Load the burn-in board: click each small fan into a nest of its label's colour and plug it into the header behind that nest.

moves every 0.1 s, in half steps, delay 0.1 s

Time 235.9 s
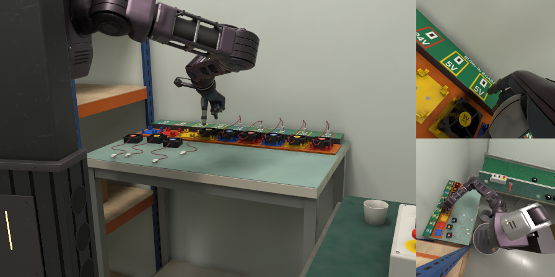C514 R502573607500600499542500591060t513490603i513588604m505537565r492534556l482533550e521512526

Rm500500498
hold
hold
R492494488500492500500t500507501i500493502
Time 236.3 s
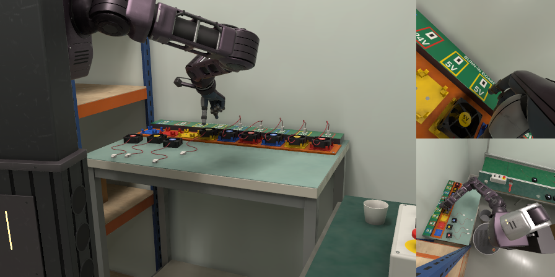C514 R502573607500600499542500591061t513489603i513589604m505537562r492534556l482533550e521512526

R486490479502484500500t500513498i500489497
R482490470502474502500t500515491i500489495
R478490467501468504500t500512487i500488486
R478492469501464504500t500510489i500490489
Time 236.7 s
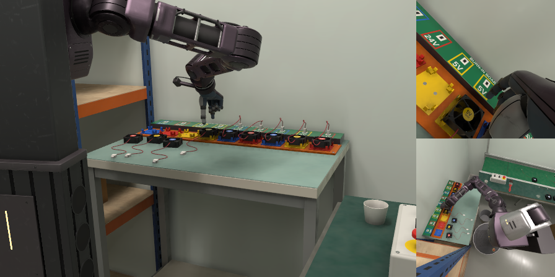C514 R499571602500600500530500596039t513505599i513576601m505537562r492534556l482533550e523509521

R477494471501462504500t501511494i501490493
R479496473501462504500t501511498i501490498
R479496473501462504500t501505500i501495500
R480498476501462504500t500502500i501495500
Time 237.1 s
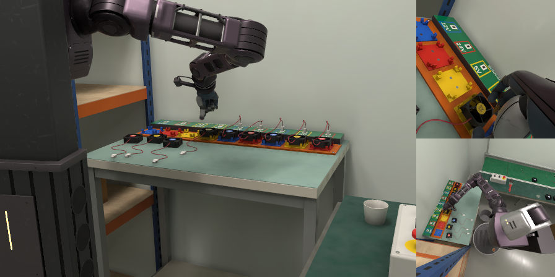C514 R495570597497600500504500600020t514517591i514562591m505537562r492534556l482533550e525506515

R480498476501462504500i501496500
R480498478501462504500
R480500478501462504500t500503500i500498500
R480500480499462504500t500501499i500498499
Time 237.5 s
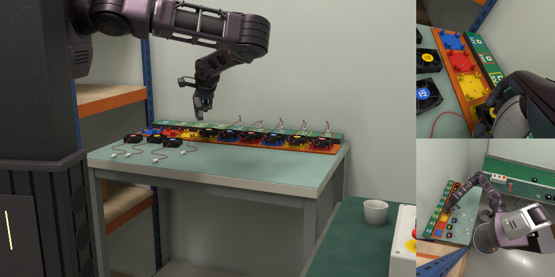C514 R491570592494600500477499597017t514518591i515558591m505537562r492534556l482533550e526503512

R480500480499462504500t501507498i501493498m500500498r500500498l500500499
R478502477499462504500t500502499i500498499m500500499r500500499l500501500
R478504475499462504500t501506498i501495498m500500498r500500498l500501499
R478504475499462504500t500499501i499504501m500500501r500500501l500500501e501492504
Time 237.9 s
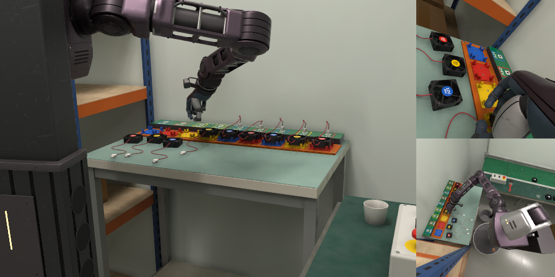C514 R487570587491600498453498588010t514523589i515553590m505537561r492534554l482533549e527502512

R478506477499462504500e499500506
R476508477499460504500e498504508
R475512472497460504500
R477518473497462504500
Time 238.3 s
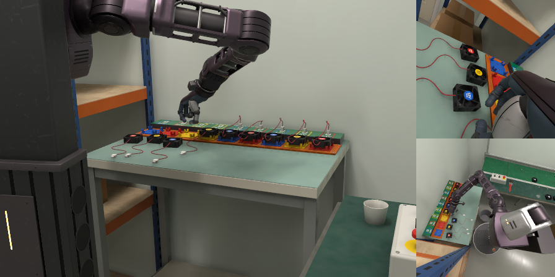C514 R483572582489599494431497573012t514522590i514557591m505537562r492534555l482533550e526503513

R477524473497466504500
R480530476498476502500
R484532478500488500500
R489522485500496500500
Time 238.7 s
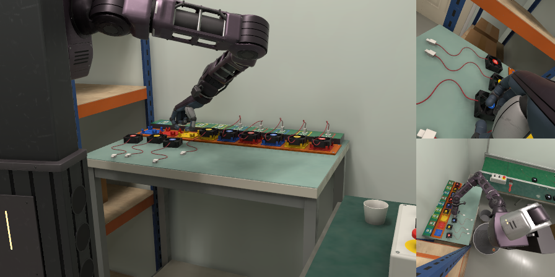C514 R480577577489599490418497557012t514522590i514557591m505537562r492534555l482533550e525506515

hold
R498500500
hold
hold
R500508488500498500500
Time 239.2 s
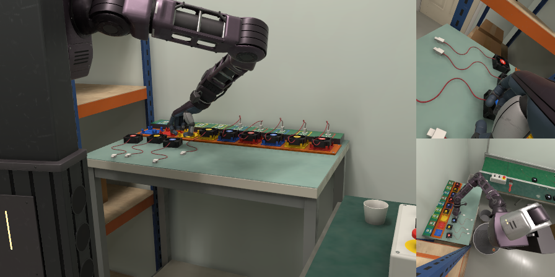C514 R479579576489599491418496557012t514522590i514557591m505537562r492534555l482533550e525506515

R505518475500494500500
R508530463500490500500
R508536459500490500500
R507540465500492500500
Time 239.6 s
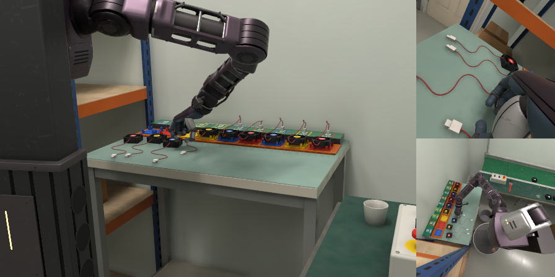C514 R480584570489599490415496552012t514522590i514557591m505537562r492534555l482533550e525507512

R505536475
R501528486
R499518494
R498508498
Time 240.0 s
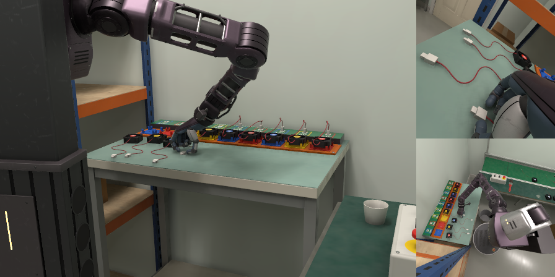C514 R481590566489599490414496551012t514522590i514557591m505537562r492534555l482533550e525510511

hold
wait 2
Rt501504501i501496501
hold
Ri501495500
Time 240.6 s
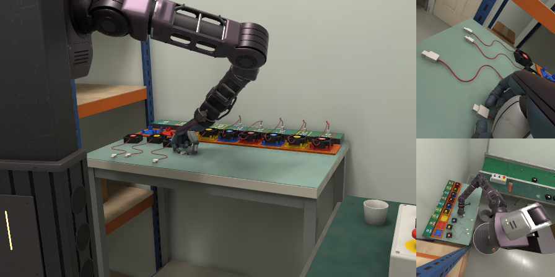C514 R482590566490599490414496551010t514523590i515554592m505537562r492534555l482533550e525509511

Ri500495500
Rt500503500i500495500
Rt500499500i500495500
Rt500498500i501495500
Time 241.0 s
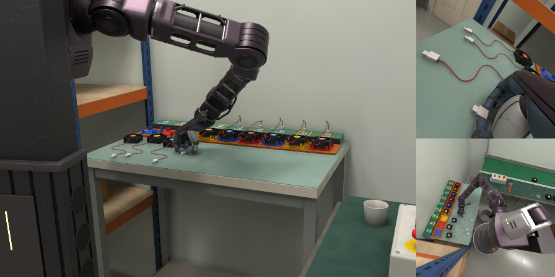C514 R482590566490599490414496551006t514525590i515549592m505537562r492534555l482533550e525509511

Rt501500500i500499499
Rt501504499i501497498m500500499r500500499l500500499
Rt501508497i501495496m500500497r500500497l501500498
Rt501508497i501494496
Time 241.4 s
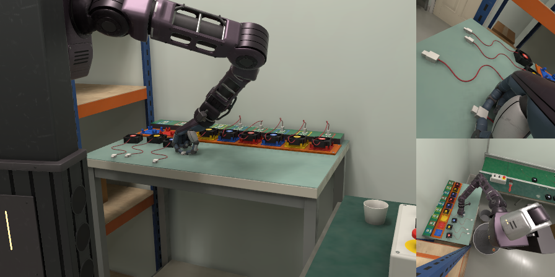C514 R482590566490599490414496551004t515526590i516547591m505537561r492534554l482533549e525510511

Rt501508497i501493496m500500497l501500498
Ri501492496m500500497r500500498l501500498
Rr500500498
Rm500500497r500500498l500500498
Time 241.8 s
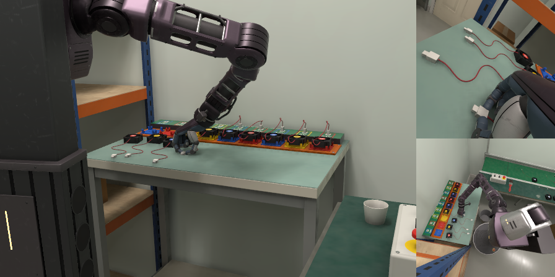C514 R482590566490599490414496551004t515526590i515548592m505537557r492533551l483533547e525510511

hold
Rm500500498r500500498l500500498
hold
R496496499m500501498r500501498l500501498
R498484502
R501468504502504498500t500506498i501493497
